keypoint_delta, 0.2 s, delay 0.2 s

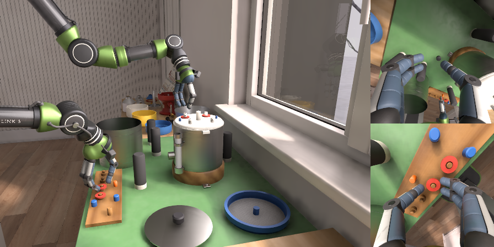R -262 417 748, 0 100 0, -62 0 -79, 31, tips 0 -24 145, 12 23 147, -12 24 146. L -3 250 1080, 0 100 0, 61 0 -79, 33, tips 0 25 146, 12 -25 146, -12 -25 147. Base. Camera 452, 0 29 96, 100 1 0

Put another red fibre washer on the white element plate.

R501508500493501492506501509t500504500i500493500m500494500 L500500500497500504503500497t500500500m500501500 B500500500
